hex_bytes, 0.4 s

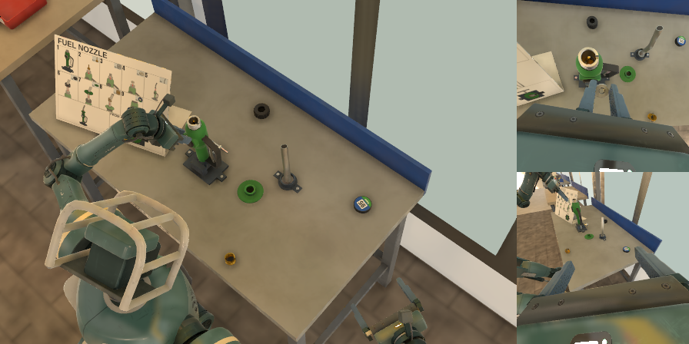R 160 1498 552, -35 33 87, 88 -19 43, 110. L -330 1562 1064, 42 84 34, 60 2 -80, 24. Base. Camera 1826, -7 86 51, 100 8 0

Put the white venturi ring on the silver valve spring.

8008008008008008000009DA6597B47897D2861FF3800800800
